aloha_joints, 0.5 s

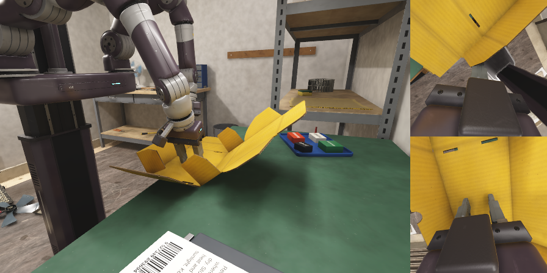R joints -14 67 2 85 -135 -29 60, 497 -2 879, -2 35 -94, 100 5 0, 43. L joints 11 33 42 102 -90 -20 30, 378 171 895, 12 -33 -94, -77 -63 13, 0. Torso joints 808. Base. Camera 796 -506 1126, -43 85 -29, 90 44 -2
[0.192, 0.573, 0.737, 1.781, -1.566, -0.358, 0.517, 0.00, -0.241, 1.167, 0.041, 1.492, -2.352, -0.505, 1.048, 0.46, 0.808, 0.000, 0.000, 0.000]

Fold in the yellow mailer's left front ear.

[0.019, 0.703, 0.413, 1.835, -1.770, -0.351, 0.920, 0.00, -0.241, 1.188, 0.044, 1.477, -2.343, -0.506, 1.040, 0.47, 0.808, 0.000, 0.000, 0.000]
